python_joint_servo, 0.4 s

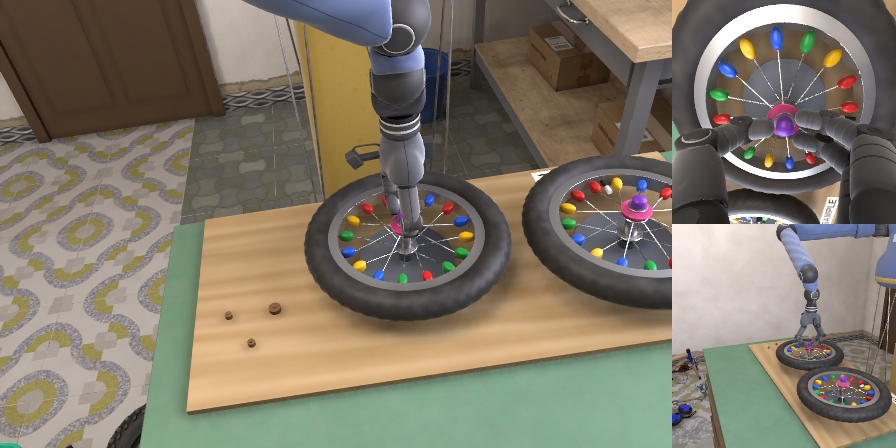R joints 87 29 -119 108 -62 -12 -6, 646 -110 118, 0 0 -100, -99 12 0, 22, tips 0 -23 158, 15 22 160, -15 22 161. Torso joints 878. Camera 1359 -313 789, -74 9 -67, 22 97 -11
arm.servo_j([1.522, 0.508, -2.070, 1.889, -1.079, -0.206, -0.109])
arm.gripper.move(0.022)
arm.move_thumb(0.000, -0.023, 0.158)
arm.move_index(0.015, 0.022, 0.160)
arm.move_middle(-0.015, 0.022, 0.161)
torso.move(0.878)

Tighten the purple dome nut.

arm.servo_j([1.585, 0.471, -2.166, 1.895, -1.000, -0.169, -0.889])
arm.gripper.move(0.023)
arm.move_thumb(0.000, -0.022, 0.158)
arm.move_middle(-0.015, 0.023, 0.160)
